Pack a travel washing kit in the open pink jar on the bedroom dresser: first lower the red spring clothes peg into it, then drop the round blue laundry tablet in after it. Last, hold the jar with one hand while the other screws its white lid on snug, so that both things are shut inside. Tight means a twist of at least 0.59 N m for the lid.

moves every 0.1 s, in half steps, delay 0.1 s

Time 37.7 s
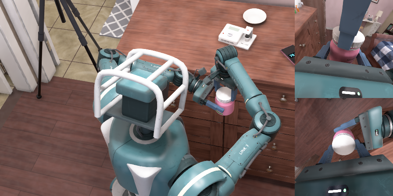C551 R534834524499600500450500586066e557788453 L539845522583521448447500415073e422812560

R500502500501612499500
R500500500500612497500
R500500500499614499500e496510504
R500502500500614497500
R500502500500614497500
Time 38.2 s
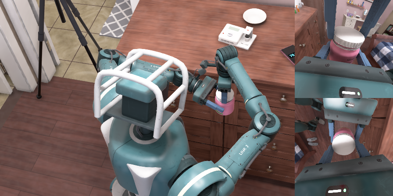C551 R534834524499600500548500588066e557790453 L539845523583520448447500415073e422812560

R500502500500614497500
R500502500499614499500
R501502501499614499500
R501502501499614499500
R501502499500614497500e500492503
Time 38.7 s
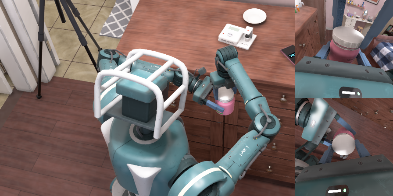C551 R534834524499600500599501513066e557791453 L539845523583520448447499415073e422812560

R501502499500614497500
R503502500499614499500
R503502500499614499500
R503502500499614499500
R503502500499614499500
